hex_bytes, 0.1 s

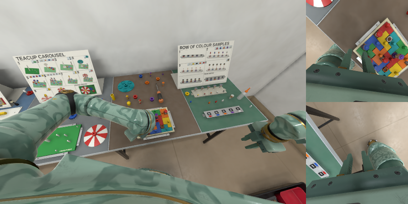R 447 505 134, 0 100 0, -2 0 -100, 26. L -80 501 186, -20 96 19, 72 1 70, 28. Base. Camera 584, 0 80 60, 100 0 0

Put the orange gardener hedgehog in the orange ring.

800800800800800800C27800800800800800800BDD81B76E8C9
